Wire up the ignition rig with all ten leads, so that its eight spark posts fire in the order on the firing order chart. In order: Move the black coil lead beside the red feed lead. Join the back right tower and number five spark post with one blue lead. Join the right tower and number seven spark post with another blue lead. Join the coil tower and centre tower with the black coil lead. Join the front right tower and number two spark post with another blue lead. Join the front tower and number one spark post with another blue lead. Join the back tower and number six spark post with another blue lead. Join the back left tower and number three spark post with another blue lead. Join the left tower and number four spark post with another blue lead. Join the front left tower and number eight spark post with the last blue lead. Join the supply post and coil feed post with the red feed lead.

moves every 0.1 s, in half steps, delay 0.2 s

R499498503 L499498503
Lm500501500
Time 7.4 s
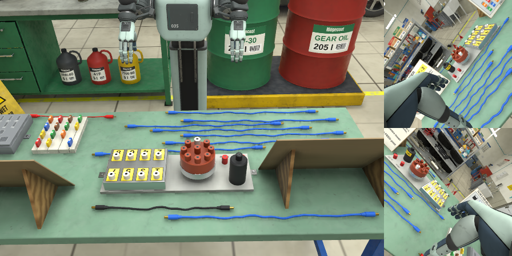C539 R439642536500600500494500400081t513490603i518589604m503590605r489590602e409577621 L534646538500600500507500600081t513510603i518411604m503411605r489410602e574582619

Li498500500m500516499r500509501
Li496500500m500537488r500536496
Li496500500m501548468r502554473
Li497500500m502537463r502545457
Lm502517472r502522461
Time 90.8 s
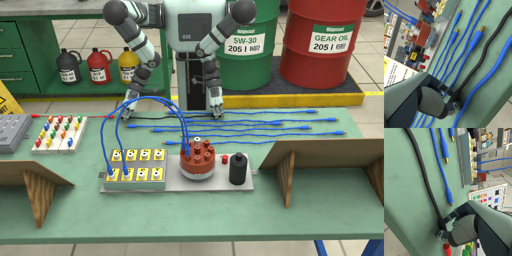C539 R423712533449586502496500400008t512525605i513554605m506537563r492534556e427610554 L519712533521598499502500600007t513475604i513447606m505463562r491466555e542610553

Ri500495500 Lt500499500i500504499
Rt501505498i501494498r500500499 Lt501492497i502512495m500500499r500500499
Rt502513495i503486494m500500497r500500497 Lt501483494i503519492m500500497r500500497
R502500503t503521491i504479490 Lt502477491i504523489
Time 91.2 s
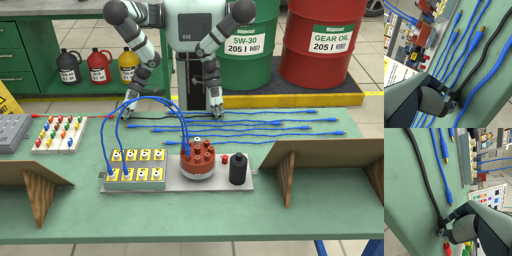C539 R423712533449586502496500400004t512528605i513552606m506537563r492534556e427610554 L519712533521598499502500600005t513474605i513450606m505463562r491466555e542610553

Rt502519493i503482493 Li504521490m500500497
Rm500500497r500500498 Lt502480493i503519492m500500497r500500498
Rt502519492i503481492r500500498 L499500503t502483494i502517493r500500498
Rt502512496i502487496m500500497r500500498 Lt503481493i502519492m500500497r500500498
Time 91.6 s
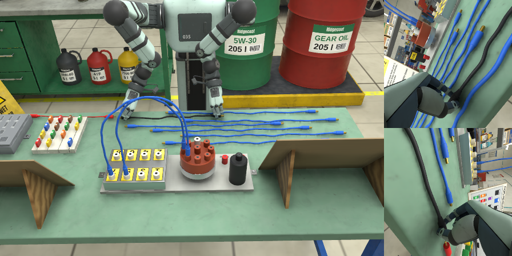C539 R423712533449586502496500400003t512529604i513550605m506537559r492534553e427610554 L519712533522598499502500600003t512473604i515451606m505463558r491466552e542610553

Rt502509497i502491497m500500497r500500498 Lt504479491i502521490r500500498
Rt502510497i502490496r500500498 Lt504481493i504519492m500500498r500500498
R500498500499500498500t501510497i501491497m500500498r500500498 Lt504478491i504522490m500500498r500499498
R501490497499500496500m500500498r500500498 L501490497499500506500t503484495i503516494m500500498r500499498
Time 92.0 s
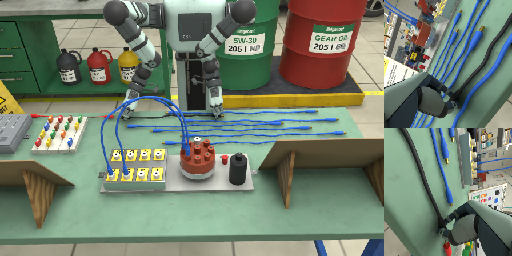C539 R423712533449586502496500400003t513528604i513550605m506537556r492534550e427610554 L519712534521598499502500600003t512473604i513451606m505463556r491466550e542610553

R503478493498500494500i501491497m500500498r500501498 L502480492498500508500t503482493i503518492m500500498r500499498
R507464486497500488500 L504464481496500512500t503489497i502512496m500499498
R511456476496502483500 L506456470494502516500t503490497i499511496r500499499
R513460458493502483500 L508462451493502519500i496511495
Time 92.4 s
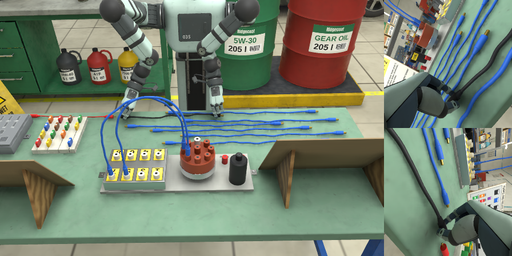C539 R424709531453588501496499400004t512528604i513551605m506537554r492535548e424608556 L519710532517598499502501600003t512472604i519452606m505463554r491465548e545609553

R515472440492504481500m500501499r499501499 L511474430493502519500t504490497i499511496
R518486426492506481500 L513486412492502517500
R518494418492506484500 L517494402492502517500
R520496417492506484500 L517496400491502518500t503488497i501512496
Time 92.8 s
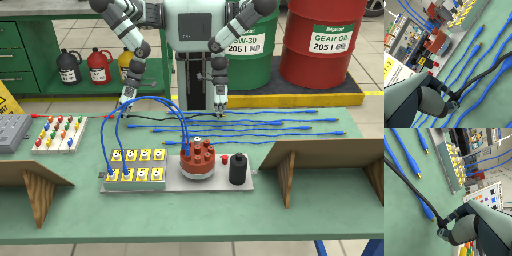C539 R427702518467594497493494400004t512528604i513551605m506538553r491536547e412602564 L521703516503600493503507600004t513473604i514451606m505462553r491464547e564606555

R521492419491506482500e495524489 L517494400492504520500t503486496i502514495
R522490421489508481500e497526488 L516492401491504523500t503484494i502517493
R524488424488510479500 L516488401489502524500t503482493i503519492
R528486426488510474500 L517486402489502527500t503480492i504521491
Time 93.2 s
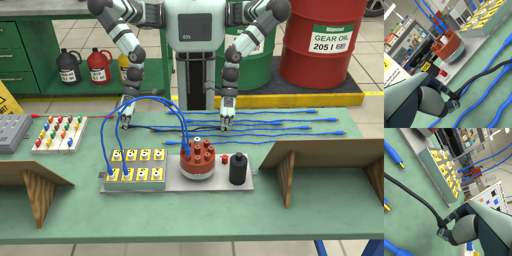C539 R431701502477597493488490401004t512528604i513551605m506538553r491536547e412605563 L523702496491599488504512599004t514473604i513451606m505462553r491464547e573611556

R531482431487512473500t503509497 L516484405488502529500t503479491i504523489
R531480446484514472500 L515482421489500531500i500524488
R535476462484514472500 L511478437491500533500t505480492
R535472484484516472500 L510474460491500533500i503523489
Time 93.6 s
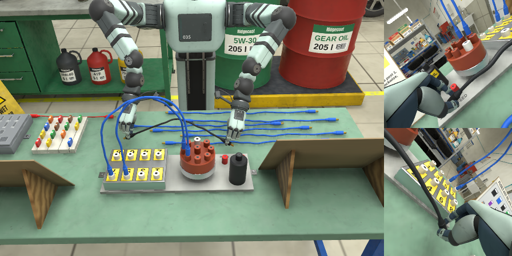C539 R438697484497599484475483405004t512528604i513551605m506538553r491536547e413610559 L526699473469593481501521598003t513472604i514451606m505462553r491464547e579621555

R534470501484516472500 L506472479491500533500t504485495i503516493
R534468516483518471500 L504470492493498533500t502491497i501511496
R535468527483518471500 L502470503493498533500
R536470543484518472500 L499472524495498532500
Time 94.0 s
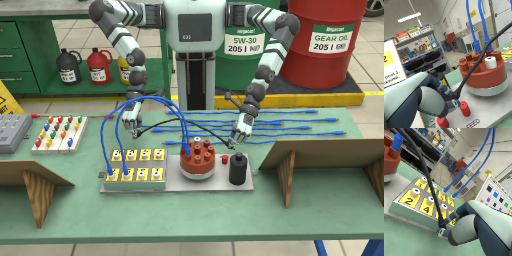C539 R446691482515595471459479411004t513528604i513551605m506538553r491536547e412611560 L527693466447581475495526597004t515473604i515451606m505462553r491464547e585627556

R539472556485518474500 L498472540497496531500t500490497e547520527
R544472545485522474500 L497472538498492530500e540520524
R550472522486524476500t501512497i502488496 L498474523497488528500e520514513
R560474486487524477500t501514496i502486495 L497474495498484526500e503512501
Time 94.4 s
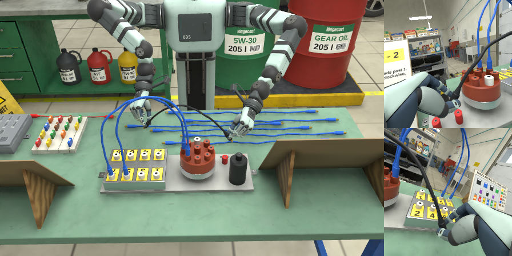C539 R454686490526587459445479419004t513528604i513551605m506538553r491536547e411609561 L527688471433569472486526596004t515473604i513451606m505462552r491464547e592630560

R567474456487526480500t501509498i502490497 L496476472501480523500
R569472442487528480500t501509497 L495474460501476523500
R569472442486528478500t501510497i502489496 L497474459500476522500
R569468442486528478500t501513496i502487495 L496472462500476522500
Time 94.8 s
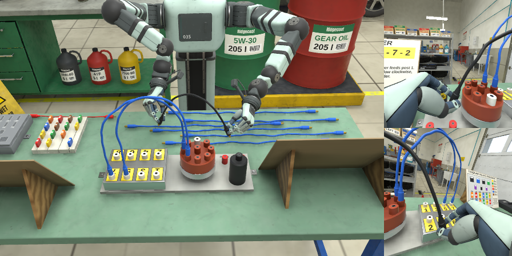C539 R467680485530578445427481434004t513528604i513551605m506538553r491536547e425609555 L526682468425555462469522593004t515473604i513451606m505462552r491464547e594632561

R567470441487526480500t501515495i502484494 L496470462498476523500
R563476444487526480500t502517494i503483493 L502474460498476523500t499490497
R560484446487524480500t502519493i504481492 L507482460500476522500
R552494449489522483500t502521491i504479490 L516490458500478522500
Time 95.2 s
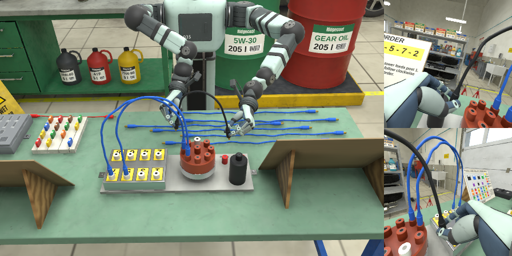C539 R482673471529567432413488452004t513528604i513550605m506538553r491536547e445614550 L526676458425542448450515585004t515473604i513451606m505462552r491464547e589634558

R546500453490520485500 L521498460500478522500
R538504460489518488500 L523502466501480519500
R531502467491514489500 L520504472500484514500
R522500478492510491500e564564525 L514504481499488510500
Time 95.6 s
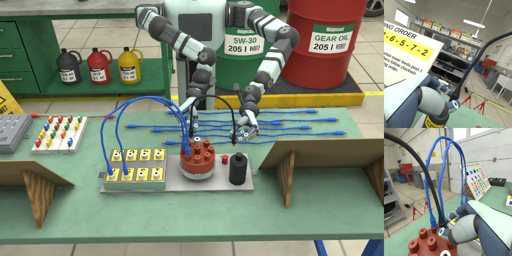C539 R494673458524557422405497469003t513529604i513550605m506538553r491536547e471628552 L530674448430529435433504574004t514473604i513451606m505462552r491464547e583639554

R508500490494506494500e540546517 L505502489499492506500
R494502499499504498500e517526508 L501502497499496503500
Rt501517493i503482492
R493498504t501510497i502488496
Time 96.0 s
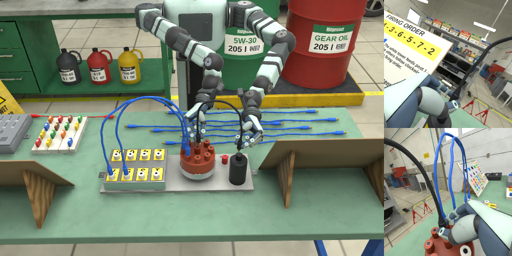C539 R498674454522554419403500474003t513529604i513550605m506538553r491536547e480637555 L533676444432525431429501570004t514473604i513451606m505462552r491464547e581642553

Rt501508498i502490497
hold
Lt499490497i502511496
Rt501510497i501491497
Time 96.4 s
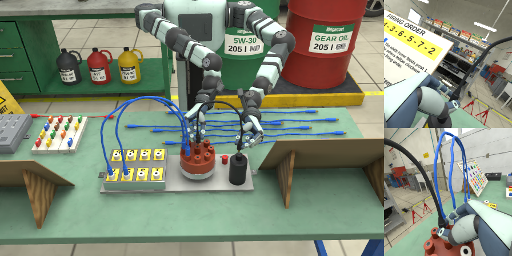C539 R497674454522554419403500474004t513528604i513550605m506538553r491536547e480637555 L533676444432525431428501570004t514473604i513451606m505462552r491464547e581642553

L493496504
hold
L495496503
hold
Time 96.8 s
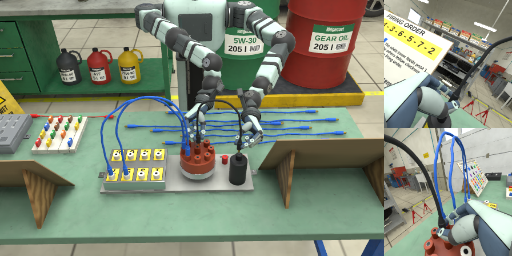C539 R497674454522554419403500474004t513528604i513551605m506538553r491536547e480637555 L532675444432525431429501570004t513473604i513451606m505462552r491464547e581641553

hold
hold
hold
hold
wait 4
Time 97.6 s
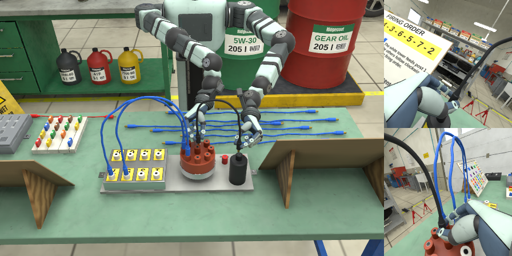C539 R497674454522554419403500474004t513528604i513551605m506538553r491536547e480637555 L532675444432525431428501570004t513473604i513451606m505462552r491464547e581641553

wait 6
R494498506497502502500 L501504504
R496498508496502505500 L502510503
R497500509494502506500 L502512503
R494500509494502506500 L499512503
R491502508494502506500 L498514504497500499500
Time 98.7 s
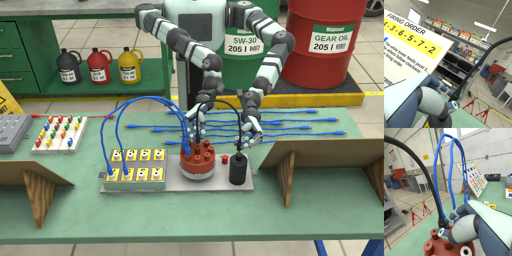C539 R497674454520553418403498475004t513528604i513551605m506538553r491536547e481638556 L533677444432525431428501570004t513473604i513451606m505462552r491464547e581642553

R491500508496502505500 L498512504
R494498506498500504500 Lt500489497i502512496
R496498505t500510497i502490497 Lt500487496i502515495
L499504503t501484495i503517494
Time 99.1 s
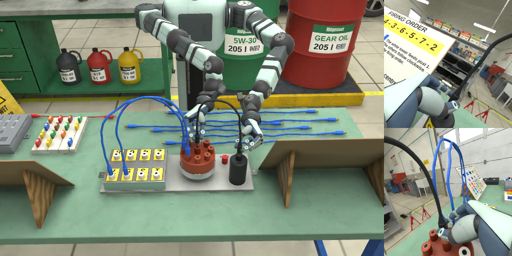C539 R496674454516551416403492477004t513528604i513551605m506538553r491536547e481639556 L533679444432524430428502570004t513473604i513451606m505462552r491464547e580644553

Lt501482494i503519492
Lt501480493i504521491
R496498505 Lt500478491i501523489
Lt500478491
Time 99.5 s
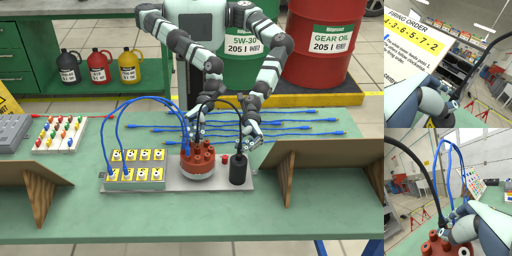C539 R496675454516551416403492476004t513528604i514551605m506538553r491536547e481639556 L533680445432524430429502570004t514473604i518451606m505462552r491464547e580644553

hold
hold
hold
R496498505502500499500e495500496 L498504504
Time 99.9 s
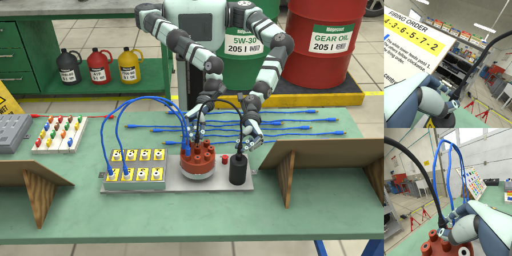C539 R497675454516551416403492476004t513528604i514551605m506538553r491536547e481639556 L533679445432524430428502570003t513472604i514451606m505462552r491464547e580644553

R495498503505500497500e492498496 L498506504
R495500503506500498500e495500496 L498514504
R498500504506498498500e496500498 L497524507503500498500
R497500502505498497500e496500498 L497530507
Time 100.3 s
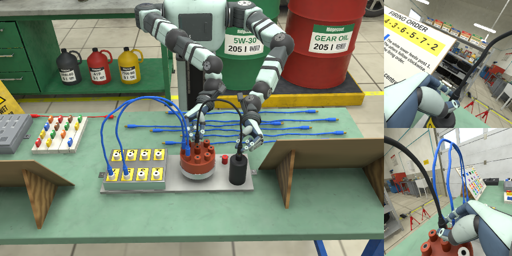C539 R496675454517552416403493476004t513528604i514551605m506538553r491536547e480638555 L533680445432524430428502570003t513472604i514451606m505462552r491464547e580644553

R497498502505500497500e497500499 L497536507505502497500
R496500501505500497500e497500499 L496536508
R497502499505498497500e497500499 L496534508
Re499502498
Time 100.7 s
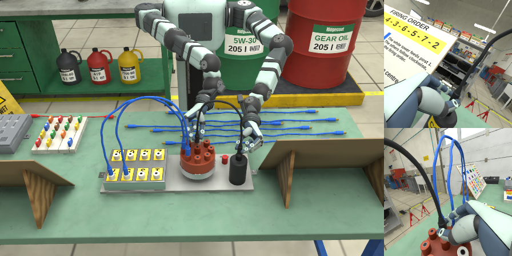C539 R496674455519556419403496475004t513528604i514551605m506538553r491536547e479637554 L533681445432523430428502570003t516472604i515451606m505462552r491464547e579646553

hold
hold
hold
hold
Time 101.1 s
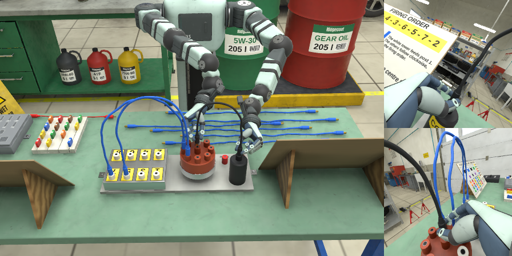C539 R497675454520557420403498474004t512528604i514551605m506538553r491536547e478637554 L533683445432524430428502570003t517472604i515451606m505462552r491464547e579646553

hold
R494500502
R492500503t502509497
R494500502
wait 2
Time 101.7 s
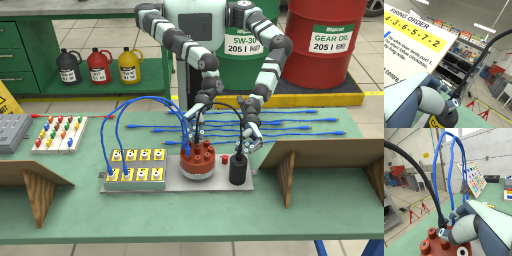C539 R496675454520557420403498474004t513528604i514551605m506538553r491536547e477637554 L533683445432524430428502570003t517472604i515451606m505462552r491464547e579646553

hold
hold
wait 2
R499502503e501504502 L496520508
R501504504e500504500 L497516507
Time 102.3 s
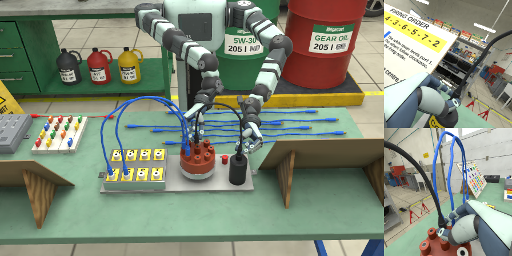C539 R496675454520557420403498474004t513528604i514551605m506538553r491536547e478637554 L533683445432524430428502570003t517472604i515451606m505462552r491464547e579646553

R499508503e499508498 L497510507
R498510504501502502500e497512499 L499506506t499480492
R498512504 L498502504503500498500
R498510504501500502500 L498498504
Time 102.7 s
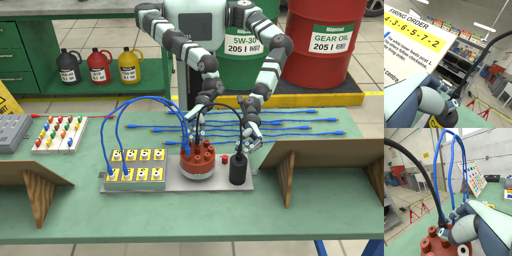C539 R497677454520557420403498474004t513528604i514551605m506538553r491536547e477638554 L533682445432525431429502570003t516472604i514451606m505462552r491464547e579645553

hold
R496504505503500501500t500511496i501488495
Rt500513495i501485494 L499500506
Rt500516494i502483493
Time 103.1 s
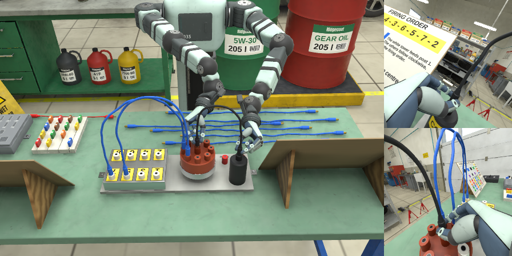C539 R497678454519558421403497475004t514528604i514551605m506538553r491536547e477639554 L533682445433526431428501570003t515472604i514451606m505462552r491464547e580644553

Rt500518494i503482493 Lt502479492
Rt501520492i504480491
R499506506i504479491
R500512507e495512496
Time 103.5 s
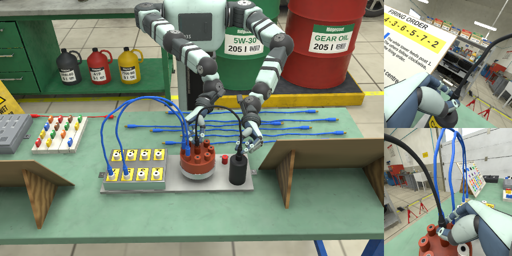C539 R496678454518558421403497475003t514529604i513550605m506538553r491536547e478639554 L533682445433526431428501570003t515472604i514451606m505462552r491464547e580644553

R501518509503498501500t500520492i504478490e489514495
R501522509e491516497
R502526511504498499500e496516498
R502530511e497518499 L499500503
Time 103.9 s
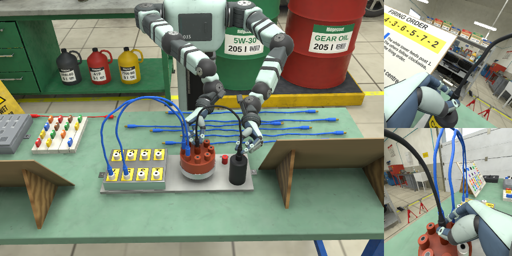C539 R497680454518558421403496475003t515529604i514551605m506538553r491536547e476641553 L533682445433526431428501570003t515472604i514450606m505462552r491464547e580644553

R503528508e497518502
R503526508
hold
hold
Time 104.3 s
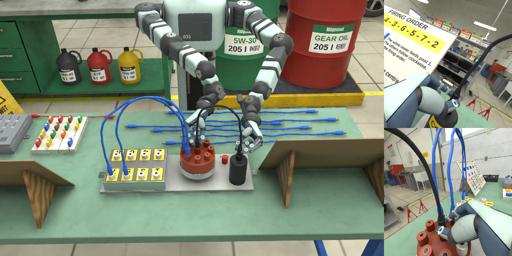C539 R497681455518558421403496475002t517530604i515551605m506538553r491536547e475642553 L533682445433526431428501570003t514472604i514450606m505462552r491464547e580645553

R502520506t498518493i501480491 Lt503481492i503521490
R502516506506498498500t499508497i500491497 Lt501491497i501510496
R501508504t499500500i498500500 Lt500501500i499500500
R498498501t498499500 L499498503i500499500
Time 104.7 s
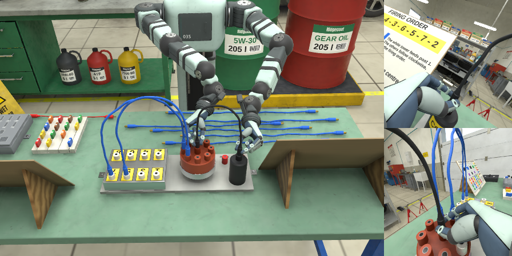C539 R497682455518559421403497475003t520530604i521551606m506538553r491536547e475642553 L533682445433526431429501570003t515472604i514450606m505462552r491464547e580645553

R497494502i498500499 Lt500501500
R497492502t499499500 L499496503
R498492504500500500500t499498500i500501500 Lt500501500i500499500
Rt499494500i500505500m500499501r500499501 L500492507t499505500i499494500m500500501r500501501
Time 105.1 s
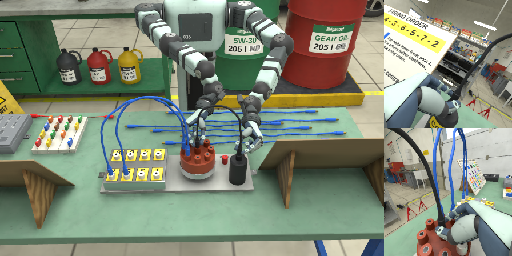C539 R497681455519560423403498474005t518528604i515553606m506538553r491536547e474641552 L533682445433526431429501570006t515474604i514448606m505462552r491464547e580644553

R496494508t497493500i498505500m500499505r500499504 L507486514t498508500i499492499m500501505r500501504
R493494512m500498506r501498505 L510478522499498498500t498506500i499494499m500501504r500502505
R491490518500498500500t497497501i498501500m499499506r501498505 L504462531501490494500t498502500i499498499m500501506r500502506e524482511
R488486525500496500500m499500505r500499505 L495444539503482491500t499499500m500501506r500501504
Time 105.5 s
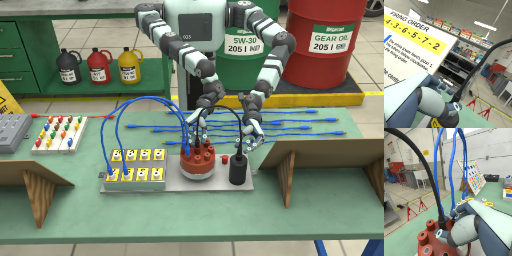C539 R497680455519560423403497474013t516523604i514558605m506537555r491535549e474641552 L535680446433526431428501570014t514479605i513443606m505462555r491465549e582643554

R482484527499490503500t498500500 L482428545503476486500m500500504r500500503
R478484524501484504500m500500502 L475418550503472483500m500500503r500500502
R476486518501476504500m500500502r500500501 L477420552507470481500
R476488514500472507500m500500501e413490485 L487430552508474480500e477506487
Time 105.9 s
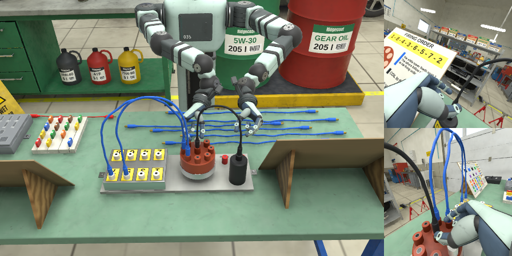C539 R495678459522560423405496469014t513521605i513558606m505537561r491534555e466638549 L534668455446532422419506559014t513480605i513442605m505463561r491466554e587637556

R474492512501470509500 L513452556513486480500
R478490510500470507500 L543478561520498480500
R479488512500468507500 L566498564526508481500
R480490513500468507500 L578510566529512483500
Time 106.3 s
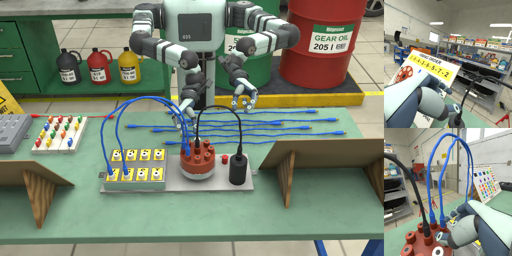C539 R490675462536562430415490448014t513521604i513558606m505536562r491533555e444634546 L536656467463547420414515549014t513479605i512442605m505464562r492466555e587636556

R477490513500470507500 L580514567531514482500
R476490514501470509500 L580514567531516482500e566478559
R475494524505472511500 L579516565531516482500e562462564
R478498539506474513500 L579516565531516482500e555456569
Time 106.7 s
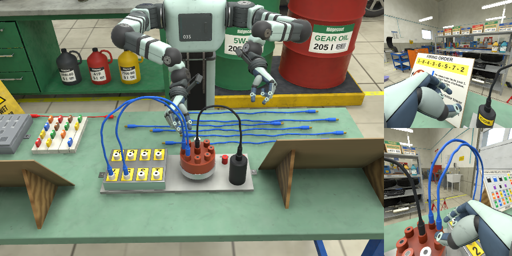C539 R486673464547565440430485430014t513521604i513558606m505536562r491533555e428628549 L554659481463568436422515561014t513479605i512442605m505464562r492466555e601633567

R480504557508478516500 L576516564530516480500e547468567
R479510569512480521500 L573518562527516480500e539480563
R477512578513482523500 L564524556523518477500e531490554
R478514579513482523500 L556528552521518474500e524500544
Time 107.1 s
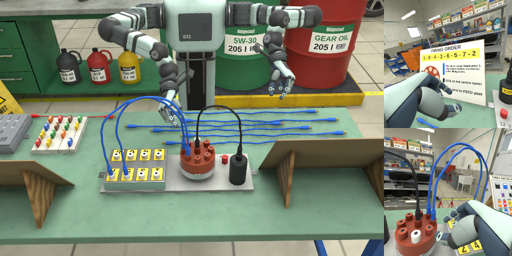C539 R482674476548574453446483418014t513521604i513558606m505536562r491533555e417623553 L571663495468584457432511572014t513479605i513442605m505464562r492466555e613626582

R478514579514482522500 L550532546517518472500
R478514579515484523500e480486513 L545534542516518470500
R479514581514484524500 L543536543516520470500
R481516580514482524500 L544536545514520471500
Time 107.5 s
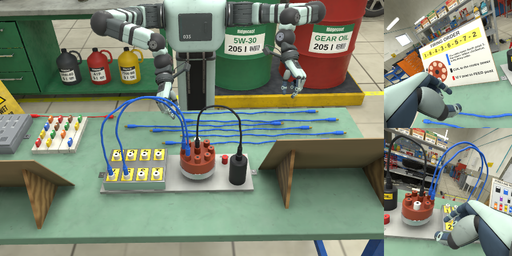C539 R478677491541584465458483411014t513521604i513558606m505536562r491533555e412620556 L582670505480594471443513581014t513479605i512442605m505464562r492466555e617626589

R482516577514484524500 L546536544513518470500
R484518573514486524500 L546536544513518470500
R488522568512486526500e527458504 L544536545513520470500
R490526562512488526500e545444503 L544536545514520471500
